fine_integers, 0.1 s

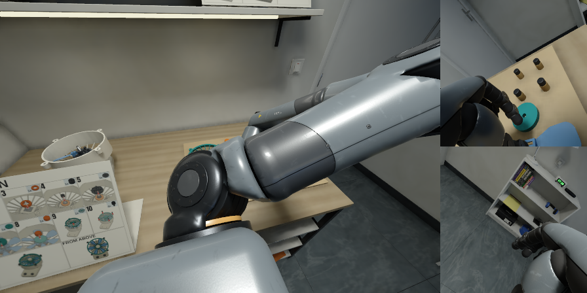R 436 -267 267, 0 0 -100, 100 1 0, 96, tips 17 -13 122, 29 106 123, 6 107 125, -18 107 121. L 383 449 75, 7 1 -100, -95 -32 -7, 10, tips 17 -28 124, 25 -65 125, 6 -44 75, -13 -40 67. Base. Head 76 40. Camera 71 83 553, 19 75 -64, 97 -24 0
43590,-26736,26723,-22141,-22259,70,9600,1690,-1273,12193,2906,10599,12349,560,10702,12461,-1797,10682,12107,38255,44890,7547,-25085,18027,-773,983,1720,-2782,12394,2511,-6474,12491,560,-4356,7485,-1311,-4022,6653,0,0,0,13271,6905

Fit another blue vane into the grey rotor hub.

43557,-26745,26694,-22139,-22257,75,9600,1682,-1267,12195,2905,10593,12351,560,10697,12462,-1797,10676,12109,38308,44791,7367,-25081,17998,-825,984,1713,-2790,12394,2573,-6471,12492,560,-4360,7434,-1321,-4051,6577,2,0,4,13269,6905
